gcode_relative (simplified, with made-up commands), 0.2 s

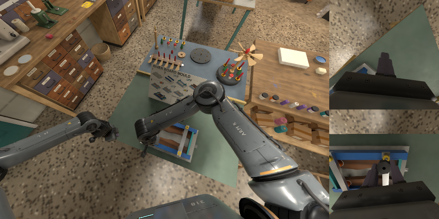R 318 48 960, 0 0 -100, 36 93 0, 34. L 408 283 953, 0 0 -100, 99 17 0, 0. Base. Head -12 67. Camera 217 -12 1706, 38 -8 -92, -20 -98 0

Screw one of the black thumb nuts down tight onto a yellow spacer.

T1 G91 G1 X1.6 Y5.9 Z-12.3 A0.4 B-0.1 C1.2 S0.0
T2 G91 G1 X0.0 Y0.0 Z0.0 A0.0 B0.0 C0.0 S0.1
